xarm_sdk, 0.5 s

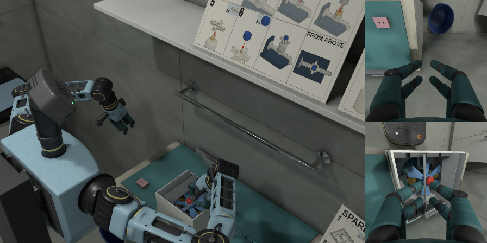R 409 -206 141, 2 52 -86, -1 86 52, 13, tips 18 -15 131, 19 15 131, -19 14 131, -19 -14 131. L 447 236 180, 34 0 -94, 1 100 0, 14, tips 19 15 131, 19 -15 131, -19 -15 131, -19 15 131. Camera -334 -983 1264, 53 60 -60, 72 -69 -5
right.set_servo_cartesian([409.2, -206.5, 141.2, 148.8, 1.4, 179.8])
right.set_gripper_position(99)
right.move_thumb(18.5, -14.6, 131.5)
right.move_index(18.6, 14.6, 131.3)
right.move_middle(-18.6, 14.0, 131.1)
right.move_ring(-18.6, -14.3, 130.7)
left.set_servo_cartesian([446.9, 235.7, 179.8, 179.8, 19.6, 179.6])
left.set_gripper_position(108)
left.move_thumb(18.6, 15.1, 131.1)
left.move_index(18.6, -15.3, 131.4)
left.move_middle(-18.6, -15.0, 131.1)
left.move_ring(-18.6, 14.7, 130.7)

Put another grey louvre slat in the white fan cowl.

right.set_servo_cartesian([471.0, -173.2, 176.3, 163.6, 17.0, 197.2])
right.set_gripper_position(104)
right.move_index(18.6, 15.0, 131.3)
right.move_middle(-18.6, 14.3, 131.1)
right.move_ring(-18.6, -13.9, 130.7)
left.set_servo_cartesian([447.1, 235.7, 179.7, 179.8, 19.6, 179.6])
left.set_gripper_position(107)
left.move_thumb(18.6, 15.8, 131.1)
left.move_index(18.6, -15.2, 131.5)
left.move_middle(-18.6, -15.6, 131.1)
left.move_ring(-18.6, 14.9, 130.8)
